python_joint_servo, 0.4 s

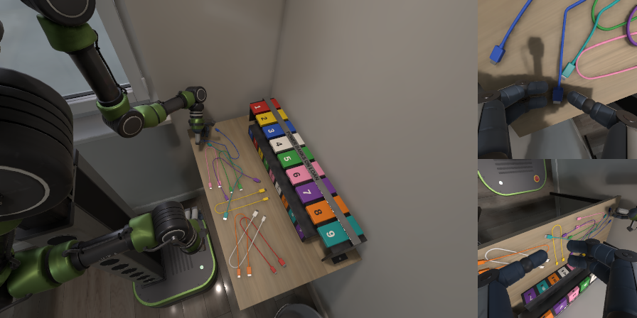R joints -4 -46 136 -9 -79 -77, 231 -156 176, 24 53 -81, 0 84 54, 25, tips 0 -22 130, 12 21 130, -12 21 130. L joints 33 -6 85 24 -111 26, 346 323 22, 13 -6 -99, -50 -87 -1, 25, tips 0 22 129, 12 -21 131, -12 -21 131. Torso joints 782. Base. Camera 260 -436 910, 20 54 -82, 95 -33 1
right.servo_j([-0.066, -0.811, 2.370, -0.151, -1.380, -1.342])
right.gripper.move(0.025)
right.move_thumb(0.000, -0.022, 0.130)
right.move_index(0.012, 0.021, 0.130)
right.move_middle(-0.012, 0.021, 0.130)
left.servo_j([0.578, -0.111, 1.486, 0.426, -1.935, 0.456])
left.gripper.move(0.025)
left.move_thumb(0.000, 0.022, 0.129)
left.move_index(0.012, -0.021, 0.131)
left.move_middle(-0.012, -0.021, 0.131)
torso.move(0.782)
base.move(0.000, 0.000, 0.000)

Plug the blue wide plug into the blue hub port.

left.servo_j([0.592, -0.093, 1.407, 0.427, -1.889, 0.414])
